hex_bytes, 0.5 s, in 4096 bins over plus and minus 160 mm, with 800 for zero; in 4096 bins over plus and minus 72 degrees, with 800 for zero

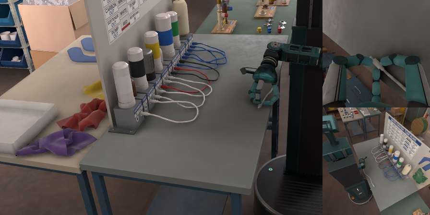R 295 842 1393, -28 82 -50, 41 57 71, 21, tips 0 -19 137, 17 10 136, -16 9 136. Base. Camera 850, -6 50 86, 99 12 0

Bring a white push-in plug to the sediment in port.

803819832800800800DDB80081B8027DD7E78078197EF806801800801
